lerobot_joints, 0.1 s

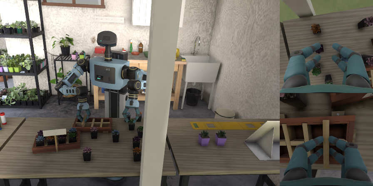R joints 53 19 -65 104 -130 96 -43, 442 9 63, 17 15 -97, 41 -91 -7, 9, tips 19 -13 130, 19 12 130, -19 12 130, -19 -13 130. L joints 83 75 -72 99 -103 84 -52, 532 421 211, 36 9 -93, 26 -96 1, 29, tips 19 22 131, 19 -22 131, -19 -23 131, -19 23 131. Torso joints 669. Base. Camera 1606 856 886, -87 -31 -39, -36 93 5
{"right_j1.pos": 52.7, "right_j2.pos": 18.7, "right_j3.pos": -65.1, "right_j4.pos": 104.1, "right_j5.pos": -129.8, "right_j6.pos": 95.7, "right_j7.pos": -42.8, "right_grip.pos": 8, "right_thumb_x.pos": 18.6, "right_thumb_y.pos": -13.0, "right_thumb_z.pos": 129.6, "right_index_x.pos": 18.6, "right_index_y.pos": 12.0, "right_index_z.pos": 129.9, "right_middle_x.pos": -18.6, "right_middle_y.pos": 12.3, "right_middle_z.pos": 129.7, "right_ring_x.pos": -18.6, "right_ring_y.pos": -12.8, "right_ring_z.pos": 129.8, "left_j1.pos": 83.4, "left_j2.pos": 75.4, "left_j3.pos": -72.0, "left_j4.pos": 99.4, "left_j5.pos": -103.2, "left_j6.pos": 84.2, "left_j7.pos": -51.5, "left_grip.pos": 26, "left_thumb_x.pos": 18.6, "left_thumb_y.pos": 22.5, "left_thumb_z.pos": 130.6, "left_index_x.pos": 18.6, "left_index_y.pos": -22.4, "left_index_z.pos": 130.7, "left_middle_x.pos": -18.6, "left_middle_y.pos": -22.9, "left_middle_z.pos": 131.2, "left_ring_x.pos": -18.6, "left_ring_y.pos": 23.1, "left_ring_z.pos": 131.0, "t1.pos": 668.7, "forward.pos": 0.0, "left.pos": 0.0, "turn_left.pos": 0.0}

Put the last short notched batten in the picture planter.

{"right_j1.pos": 52.1, "right_j2.pos": 19.3, "right_j3.pos": -65.4, "right_j4.pos": 104.8, "right_j5.pos": -130.7, "right_j6.pos": 94.4, "right_j7.pos": -42.7, "right_grip.pos": 0, "right_thumb_x.pos": 18.6, "right_thumb_y.pos": 2.8, "right_thumb_z.pos": 122.4, "right_index_x.pos": 18.6, "right_index_y.pos": -13.0, "right_index_z.pos": 116.2, "right_middle_x.pos": -18.6, "right_middle_y.pos": -12.3, "right_middle_z.pos": 116.8, "right_ring_x.pos": -18.6, "right_ring_y.pos": 12.2, "right_ring_z.pos": 116.9, "left_j1.pos": 83.4, "left_j2.pos": 75.4, "left_j3.pos": -72.0, "left_j4.pos": 99.4, "left_j5.pos": -103.2, "left_j6.pos": 84.2, "left_j7.pos": -51.6, "left_grip.pos": 26, "left_thumb_x.pos": 18.6, "left_thumb_y.pos": 22.5, "left_thumb_z.pos": 130.5, "left_index_x.pos": 18.6, "left_index_y.pos": -22.5, "left_index_z.pos": 130.6, "left_middle_x.pos": -18.6, "left_middle_y.pos": -22.1, "left_middle_z.pos": 131.1, "left_ring_x.pos": -18.6, "left_ring_y.pos": 22.8, "left_ring_z.pos": 130.9, "t1.pos": 668.6, "forward.pos": 0.0, "left.pos": -0.1, "turn_left.pos": 0.0}
